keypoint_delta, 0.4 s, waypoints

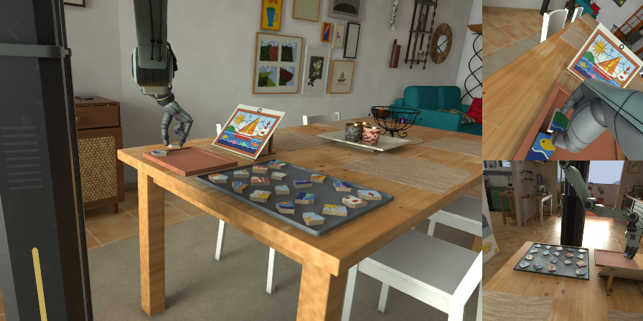R -243 317 1333, -12 99 -11, 76 17 62, 24, tips 19 26 148, 19 86 150, 8 54 76, -13 52 68. Base. Camera 371, 1 27 96, 100 -5 0

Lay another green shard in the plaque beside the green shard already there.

R495500504511502511488497491t501511498i501490498m500500500r500500500 B500500500
